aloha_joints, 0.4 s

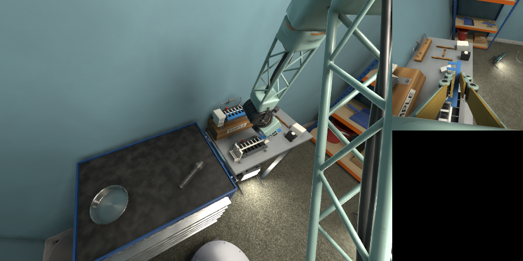R joints -36 44 127 70 -36 -13, 723 264 149, 60 -26 -76, -41 -91 -1, 15. Torso joints 246. Camera 38 259 819, 48 40 -78, 64 -77 0
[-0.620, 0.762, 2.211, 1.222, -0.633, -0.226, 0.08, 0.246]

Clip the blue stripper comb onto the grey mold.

[-0.756, 0.750, 2.343, 1.247, -0.677, -0.075, 0.00, 0.246]
